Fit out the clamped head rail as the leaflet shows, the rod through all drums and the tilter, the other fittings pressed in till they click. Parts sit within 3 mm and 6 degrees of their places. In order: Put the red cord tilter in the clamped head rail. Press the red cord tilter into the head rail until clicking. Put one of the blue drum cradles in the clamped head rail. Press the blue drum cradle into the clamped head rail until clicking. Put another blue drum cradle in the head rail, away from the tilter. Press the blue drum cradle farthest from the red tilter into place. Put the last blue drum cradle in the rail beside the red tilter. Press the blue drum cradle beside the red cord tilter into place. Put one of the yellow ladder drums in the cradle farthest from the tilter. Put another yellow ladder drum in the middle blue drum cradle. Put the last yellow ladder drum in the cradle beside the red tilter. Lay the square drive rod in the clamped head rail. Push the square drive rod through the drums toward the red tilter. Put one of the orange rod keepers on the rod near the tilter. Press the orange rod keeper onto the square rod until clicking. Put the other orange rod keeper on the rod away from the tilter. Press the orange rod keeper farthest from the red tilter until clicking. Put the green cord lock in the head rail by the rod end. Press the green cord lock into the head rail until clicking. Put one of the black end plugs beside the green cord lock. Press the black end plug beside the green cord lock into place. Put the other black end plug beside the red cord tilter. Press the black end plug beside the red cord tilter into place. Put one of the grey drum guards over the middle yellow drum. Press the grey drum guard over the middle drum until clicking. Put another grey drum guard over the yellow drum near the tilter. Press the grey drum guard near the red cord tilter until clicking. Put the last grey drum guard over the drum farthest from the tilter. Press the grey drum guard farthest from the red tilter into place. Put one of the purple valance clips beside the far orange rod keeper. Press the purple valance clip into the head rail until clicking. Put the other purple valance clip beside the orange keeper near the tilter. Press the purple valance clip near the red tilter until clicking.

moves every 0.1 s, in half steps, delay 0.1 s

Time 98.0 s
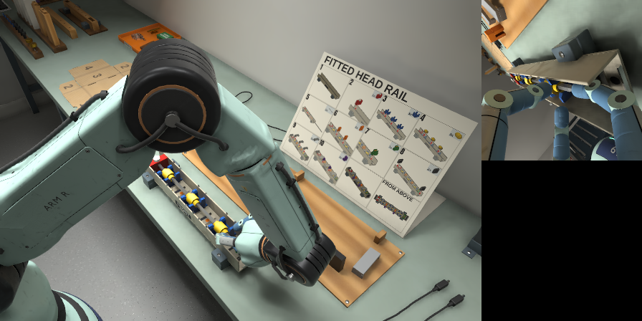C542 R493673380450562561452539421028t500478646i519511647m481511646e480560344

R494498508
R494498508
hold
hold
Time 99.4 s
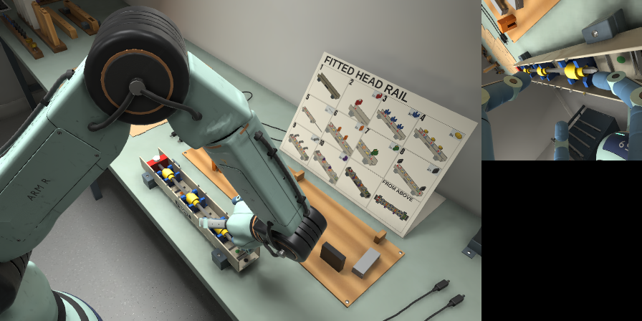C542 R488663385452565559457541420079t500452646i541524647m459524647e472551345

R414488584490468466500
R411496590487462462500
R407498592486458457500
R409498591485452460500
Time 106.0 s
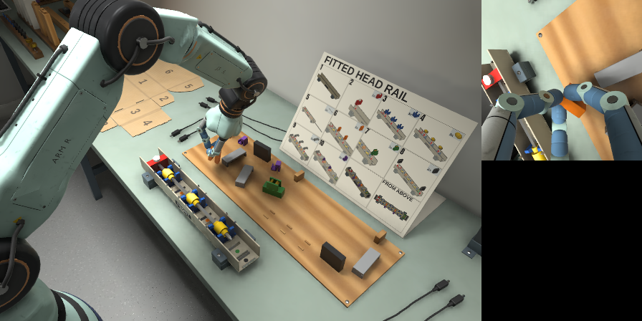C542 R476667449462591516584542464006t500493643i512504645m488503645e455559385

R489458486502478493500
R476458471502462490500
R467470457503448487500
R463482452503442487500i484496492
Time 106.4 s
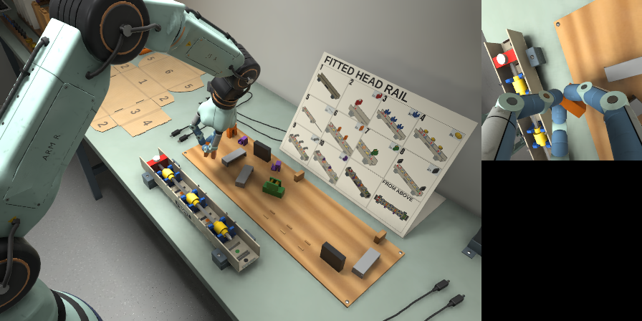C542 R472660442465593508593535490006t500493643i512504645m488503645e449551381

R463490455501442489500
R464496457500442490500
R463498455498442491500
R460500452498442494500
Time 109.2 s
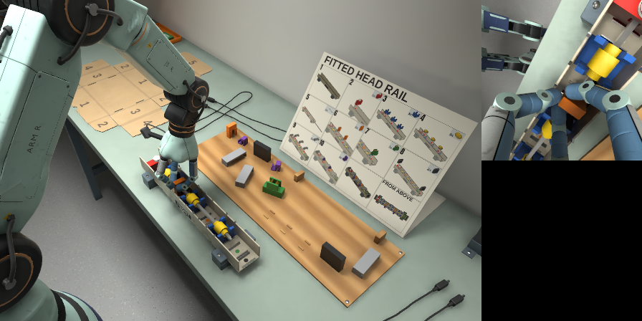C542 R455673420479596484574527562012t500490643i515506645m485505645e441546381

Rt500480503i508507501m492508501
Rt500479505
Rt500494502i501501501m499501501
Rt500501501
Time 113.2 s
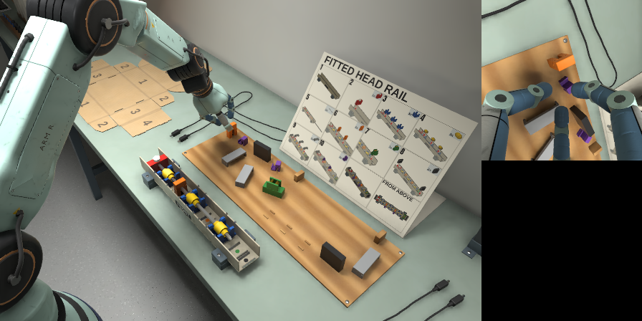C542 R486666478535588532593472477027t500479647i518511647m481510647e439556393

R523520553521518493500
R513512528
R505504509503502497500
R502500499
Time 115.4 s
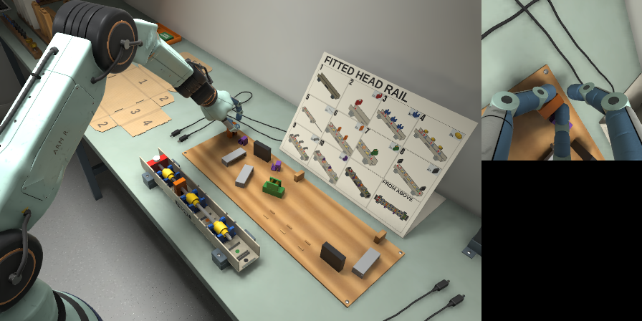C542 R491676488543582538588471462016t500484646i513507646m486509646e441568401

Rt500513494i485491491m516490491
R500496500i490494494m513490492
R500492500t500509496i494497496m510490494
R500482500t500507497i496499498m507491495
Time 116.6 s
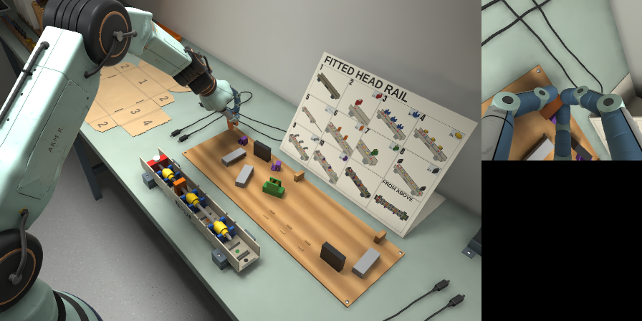C542 R491667488543582538588472462008t500486646i506503643m489508646e439564399

R498474491492490499500
R496454480482478500500
R493454457472464497500t500509496i495498497m508490494
R489466436465452498500i494497497m508489494
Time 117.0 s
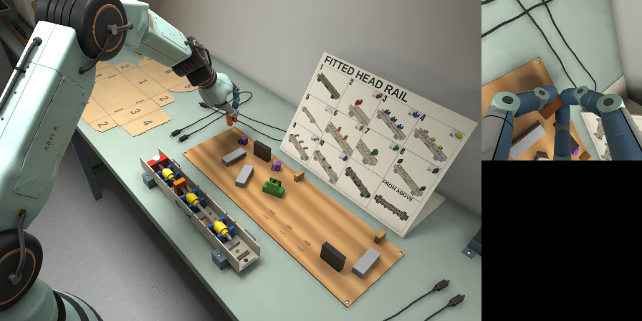C542 R490660482538586534592466481008t500486646i506503643m488508646e439558394

R487478431463446499500t500511495i493496496m510488493
R489490434464444501500t500512494i492496495m511487492
R489498439466442502500
R490500441465440505500t500511494i493496495m511488492
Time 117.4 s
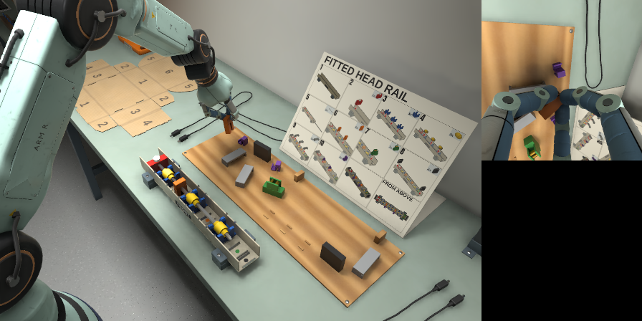C542 R488657469528593526591466523007t500486646i505503643m488507646e439552388

R490500444468440506500i494497496
R491500445471440509500
R491500445475440510500
R491500448476440512500t500512494i493496495m511487491
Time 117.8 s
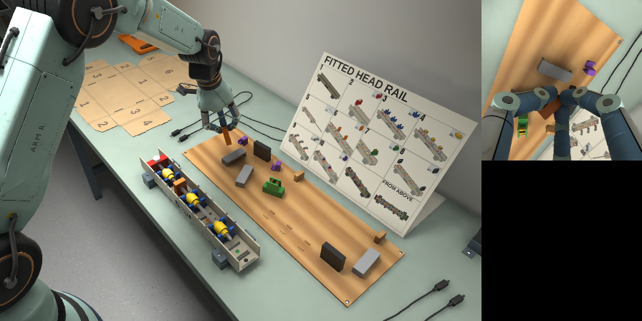C542 R485657457514598514571480567007t500486646i505503643m488507646e441549384

R492500450477438513500
R492500450480436514500
R492500450483438517500
R492500450484438518500
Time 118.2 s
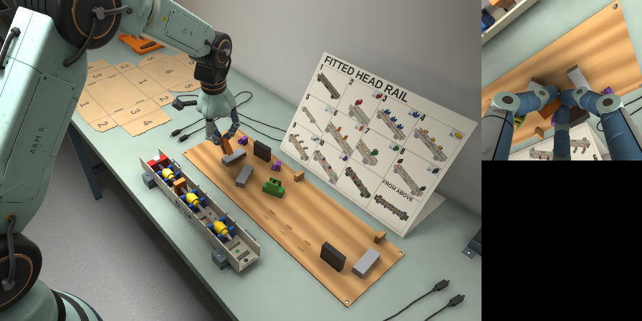C542 R482657443499600501528500596007t500486646i505503642m488507645e443548381

R492500450487438519500
R492502450489438522500
R491500448492440525500
R491500448493440526500i494496496m511487492
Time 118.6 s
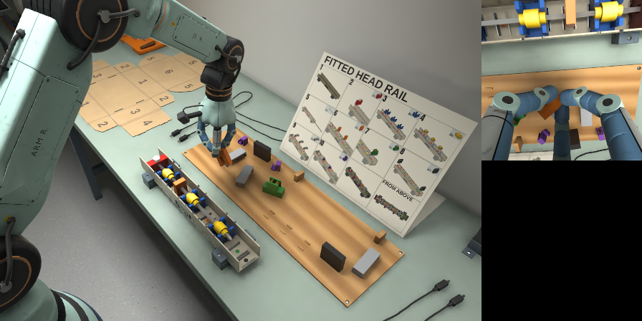C542 R480657433487599490486508599007t500486646i505503642m488507645e445548380

R491500445495440528500
R490502444496440529500
R490502441499442530500
R489502436501444533500
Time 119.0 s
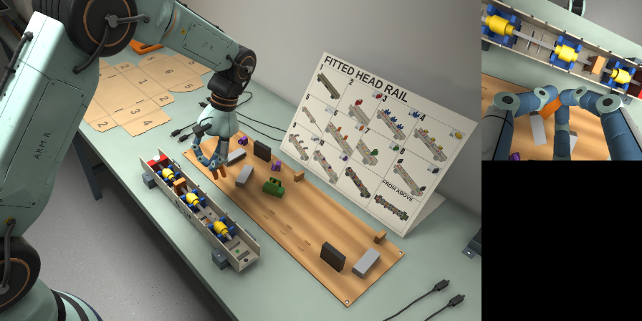C542 R478657420473594478442503582007t500486646i505503642m488507646e448549379

R487502431505444535500
R486504426505446535500
R487508431504456530500t499513494i495497497m511486492
R490512444503468523500
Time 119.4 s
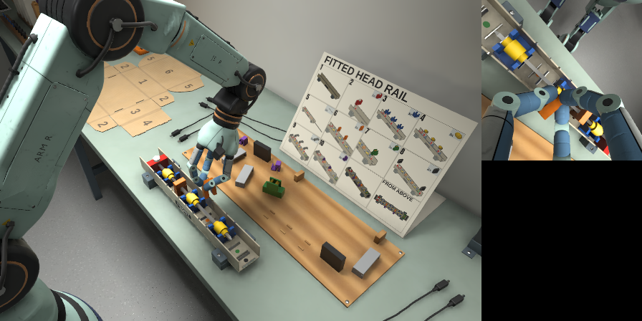C542 R475658404461586468416482552007t500486646i505503642m488507646e451549376

R494510468503482513500t499511495i498498499m509488493
R497504490t499508496i500499500m508490494
R500500500t499508496i501500500m507491495
Rt499508496
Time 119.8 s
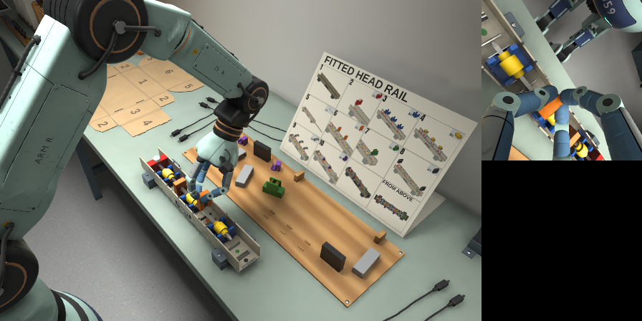C542 R473659398458584465413474542008t500486646i506503643m488507646e453549375

Rt499509496
R501504502500498500500
R503510500500494500500t499510495i498499499m509490494
R503520500
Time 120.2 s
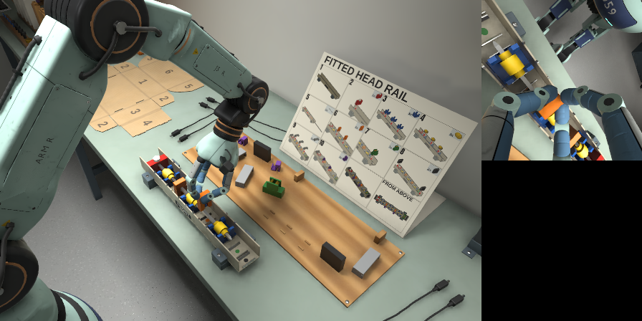C542 R474660398458584464413474541008t500486646i507503643m488507646e453549375

R500528500
R500530500t499511495i498498499m509488493
R500530500t499511495m510488493
R500530500t499511494i497498498
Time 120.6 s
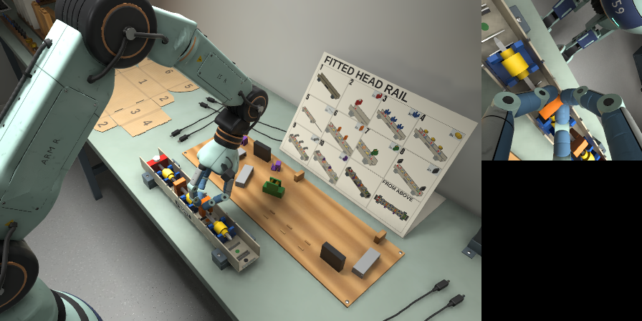C542 R474667398459583464412474539008t500486646i506503643m488507646e455553378

R500530500t499511494
R500524500t499510495i498498499
R500516500502500499500t499511495
hold
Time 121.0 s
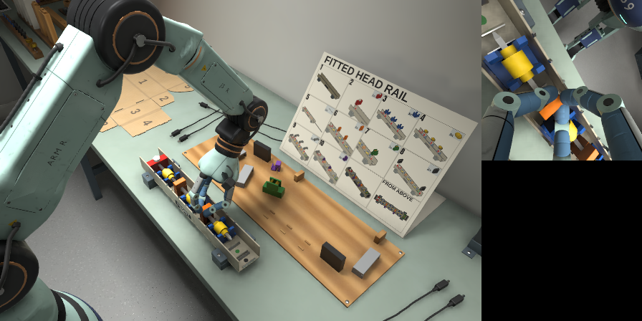C542 R474672398459584464412474539007t500486646i506503643m488508646e457556379

Rt499510495i497498498m511487492
Rt499511494i495497497m512486491
Rt499511494i496497497m510487492
Rt499508496i497498498m509491494
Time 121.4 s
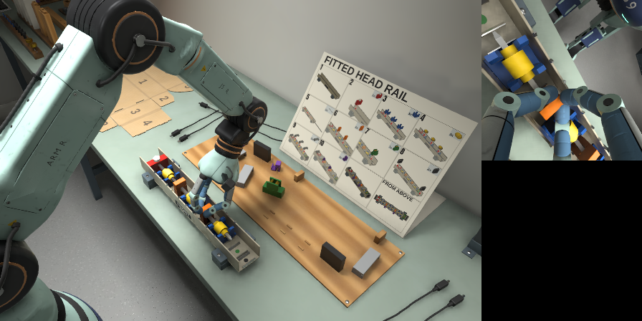C542 R474672398459584464412474539007t500486646i506503643m488508646e457556379

Rt500503499i499499500m503496499
Rt500499500i501501500m499500500
Rt500497500i503502500m497501500
Rt500495500i505503500m495502500
Rt500486500i516509502m488506500
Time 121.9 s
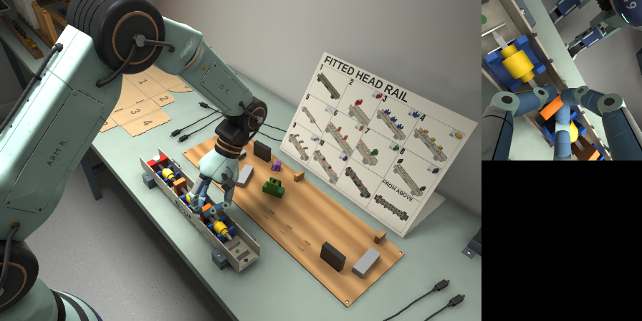C542 R474672398459584464412474539010t500484646i507504643m487509646e457556379

R500502500i516509503
Rt500492500i512507503m493503500
hold
Rt500500501
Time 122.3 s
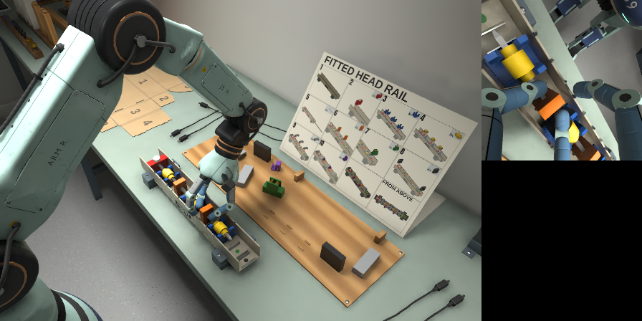C542 R474672398459584464412474539038t500472646i522512645m477514646e457556380

R500496500
R500476500500502500500
R498460501497508497500
R497466503490532482500
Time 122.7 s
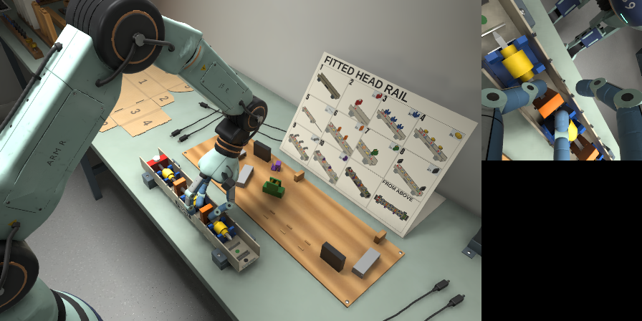C542 R474670398459584464412474540039t500472647i524513646m476514646e456555379

R497480505480560467500
R499492508478572461500
R503496510479574463500
R506498511483576464500
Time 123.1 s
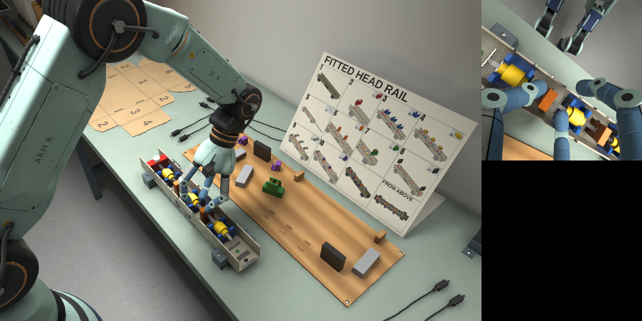C542 R474665400465588469431498572039t500472647i524513646m476514646e452549375

R505500509485576466500
R508502509486580467500
R510502510487580469500
R514502507490580469500
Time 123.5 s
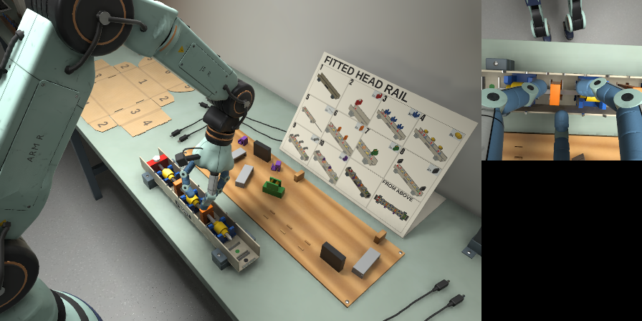C542 R475665402472593477485520597039t500472647i524513646m476514646e449545373

R514504507491582471500
R516502507493582472500
R518504506495580475500
R517514502498562481500
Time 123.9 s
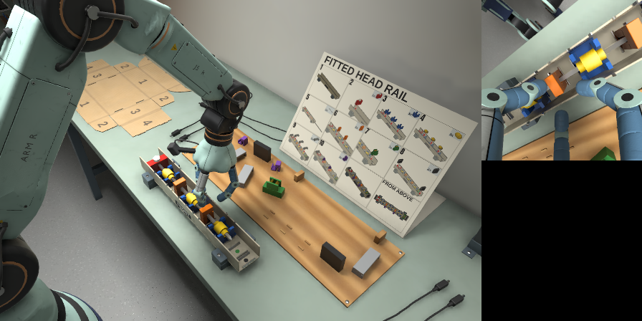C542 R479666404482597484549523584039t500472647i524513646m476514646e447543371

R514524501498542488500
R507524502501520494500
R504518502
R500516500500500500500
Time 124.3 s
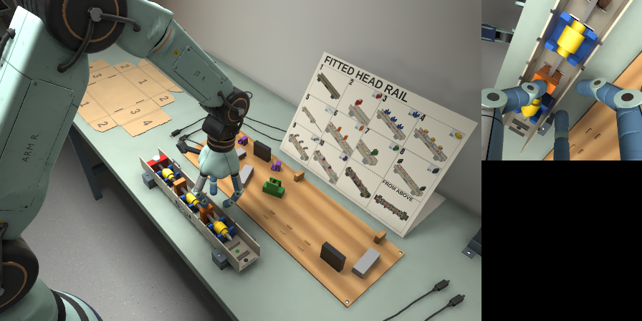C542 R482670405486598489576518562039t500472647i524513646m476514646e448544371

R500522500
R500528500
R500532500
R500536500
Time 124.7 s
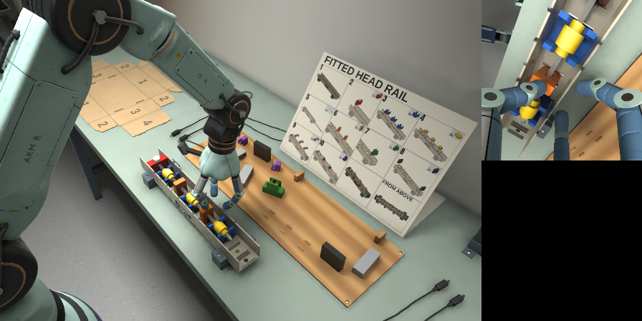C542 R482671405485598488576519562040t500472645i524513646m476514646e449545372

R500538500
R500538500t500501503
R500538500
Rt500501504
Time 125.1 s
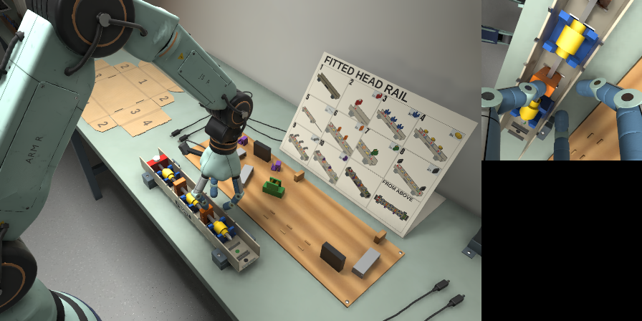C542 R482671405484598487576521562040t500472644i524513646m476514646e450546373

hold
R500534500t500501503i499500500m502499500
R500516500t500501502
R501494502506500492500t500502501
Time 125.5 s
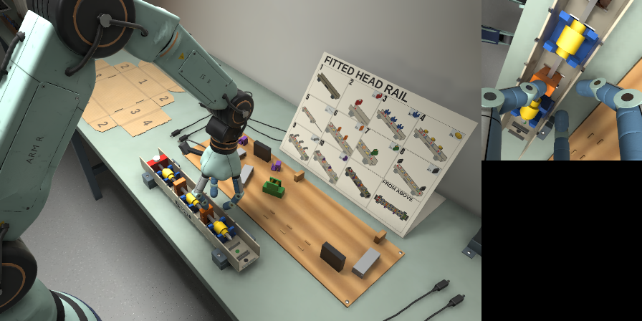C542 R482671405483598486576522562039t500472645i523513646m477513646e450546373

R511480507506508492500t500501500i497498499m503498499
R524470514506518498500t500509497i487492495m513493495
R546476527505538503500t500515494i479488490m520488490
R562490537505556506500t500498501i502501502m497502502
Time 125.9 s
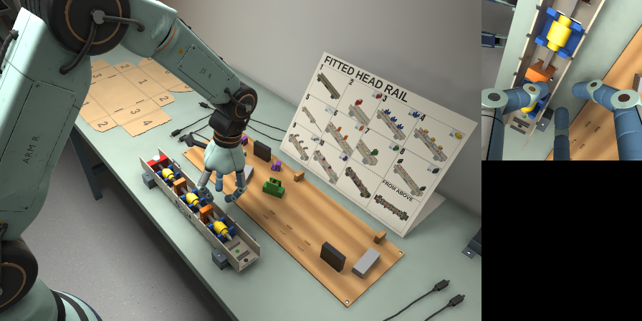C542 R486667407484598491582519553024t500477645i516509644m484509644e449544371

R565498537505562509500t500494503i510506505
R559500534505564512500
R554502531503562513500m494504502
R557502531500562516500t500499500
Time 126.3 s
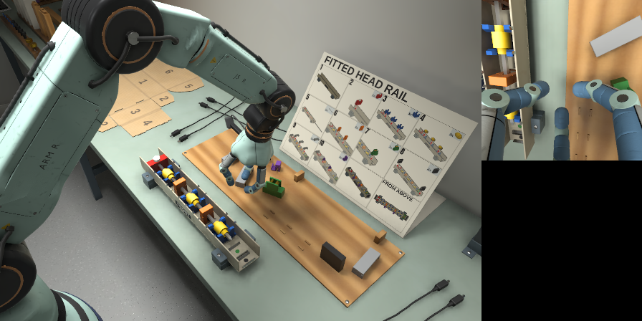C542 R500666417473596505596527505034t500475647i521512647m479512647e461553372

R559504534500562518500
R561508536498560520500
R555514532497550518500
R544518526499536514500
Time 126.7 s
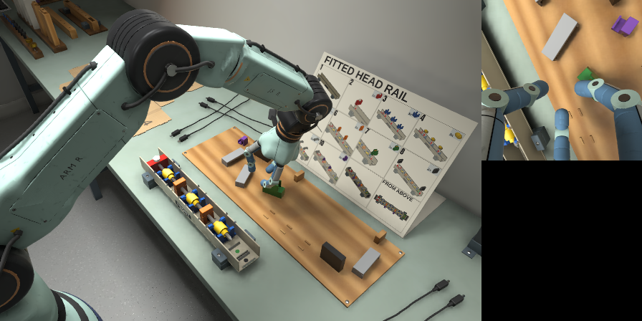C542 R512667424465592516586538467035t500474646i522513647m478513647e469562373

R524512514501520507500
hold
R500500500
hold
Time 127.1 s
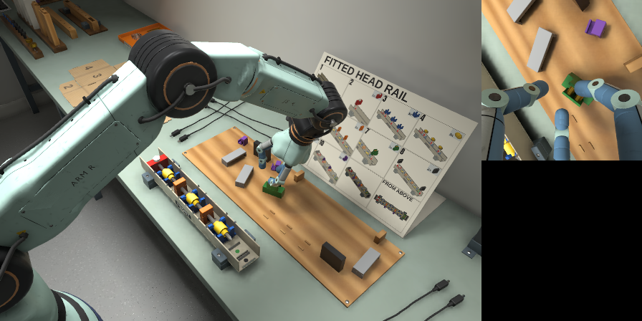C542 R516669426463591520579542456036t500474646i522513647m478513647e475570374

R500504500
R498514501
R498524501
R500526500
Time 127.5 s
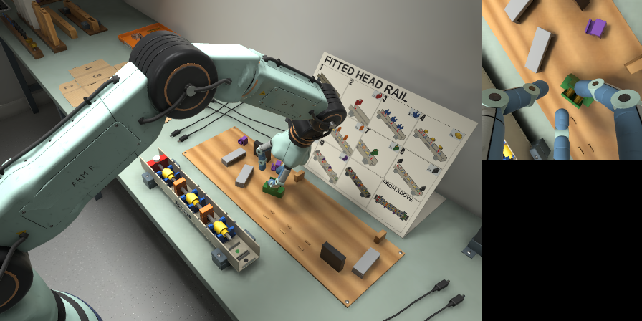C542 R516671427463591520580542457036t500474646i522513647m478513647e475571374

R500526500
R500520500
R500512500
hold
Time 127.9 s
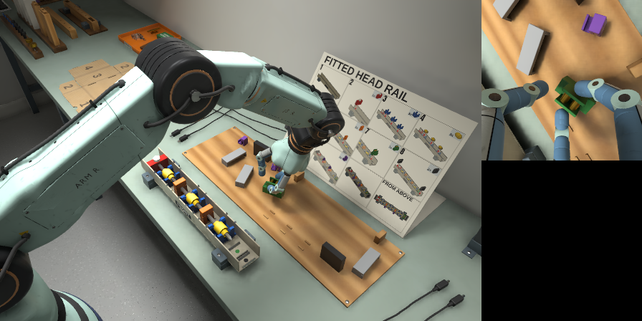C542 R516676427463591520580542457036t500474646i522513647m478513647e476574375

R500502500
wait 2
Rt500505500i495497500m505497500
hold
Rt500505500i495497500m505497500
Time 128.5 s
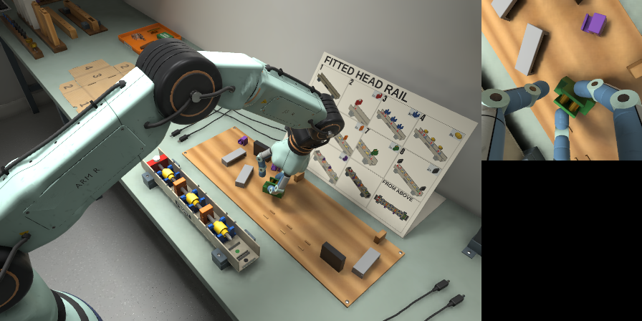C542 R516676427463591520580542457031t500476646i520512647m480512647e476574375

Rt500505500i496498499m504498499
Rt500503499i495497498m505497498
Rt500506497i490494495m510494495
R500498500t500509495i484491491m516491491
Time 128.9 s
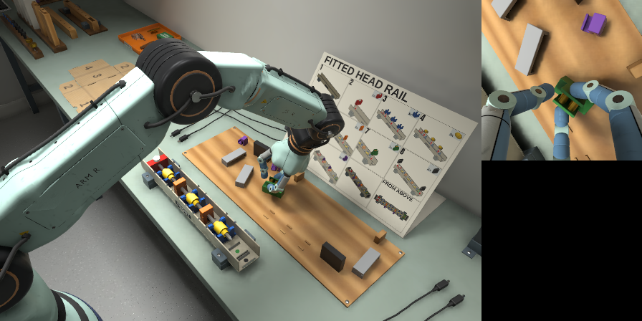C542 R516676427463591520580542457023t500482646i517509647m483509647e476574375

R500496500i484492491m516492491
R500488500
R500476500m515496493
R500468500i485497493
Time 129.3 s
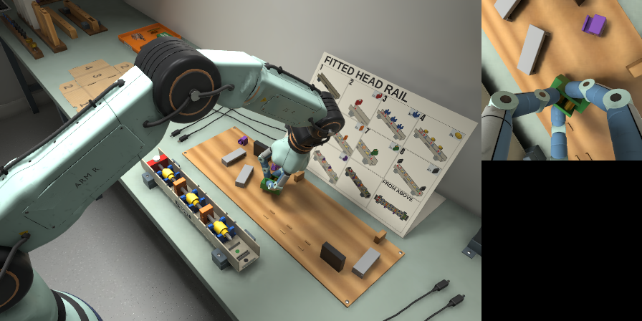C542 R516674427463591520580542457014t500489642i516504645m484504645e476573375

R500466500500498500500
R500474500
R500486500
hold
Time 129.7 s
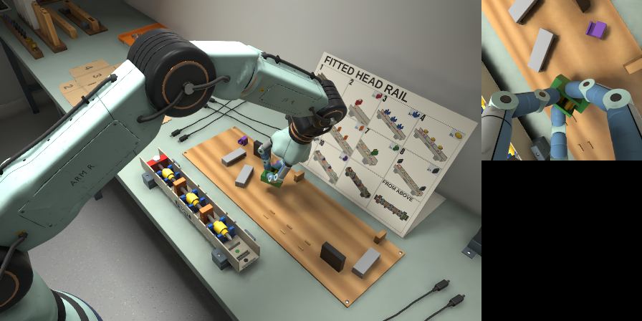C542 R516668427463591520580542457014t500489642i516504645m484504645e474570374

hold
hold
R498478494499494498500
R492456484499484496500
R481454461498468494500m515497493
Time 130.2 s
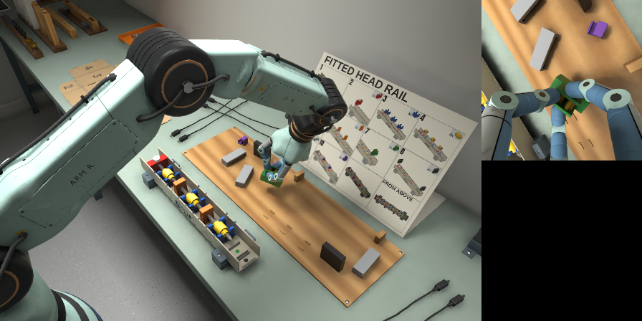C542 R516666426463591519581542459014t500489642i516504645m484504645e474568374

R470462439496456495500
R467476429496448498500
R466490427496444498500
R468498430496444501500
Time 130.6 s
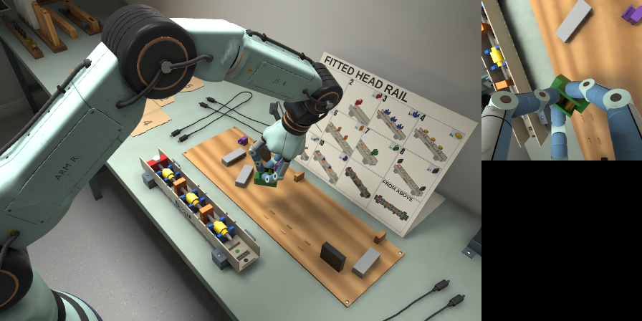C542 R510658414463593506591538485014t500489642i516504645m484504645e468559370

R467500431495444504500
R468500433494444505500
R467502429494444508500
R465502423495446512500
